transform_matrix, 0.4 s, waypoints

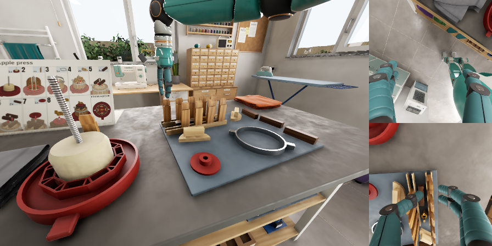R 577 -329 971, 5 -2 -100, 93 -37 6, 29, tips 0 -23 145, 12 23 146, -12 23 146. L 275 392 1181, 0 0 -100, 0 -100 0, 126, tips 0 75 145, 12 -74 147, -12 -74 147. Base. Head -42 26. Camera 176 -62 1071, 67 -61 -44, -67 -74 0
right matrix: 0.367 0.929 0.053 0.577 0.930 -0.367 -0.017 -0.329 0.004 0.055 -0.998 0.971; gripper: 0.029; thumb: 0.000 -0.023 0.145; index: 0.012 0.023 0.146; middle: -0.012 0.023 0.146
left matrix: 1.000 0.001 0.001 0.275 0.001 -1.000 0.004 0.392 0.001 -0.004 -1.000 1.181; gripper: 0.126; thumb: 0.000 0.075 0.145; index: 0.012 -0.074 0.147; middle: -0.012 -0.074 0.147
base: 0.000 0.000 0.000
head: -0.738 0.452

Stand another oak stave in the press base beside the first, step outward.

right matrix: 0.367 0.929 0.052 0.578 0.930 -0.367 -0.017 -0.331 0.003 0.055 -0.998 0.933; gripper: 0.019; thumb: 0.000 -0.018 0.145; index: 0.012 0.017 0.146; middle: -0.012 0.017 0.146
head: -0.737 0.452
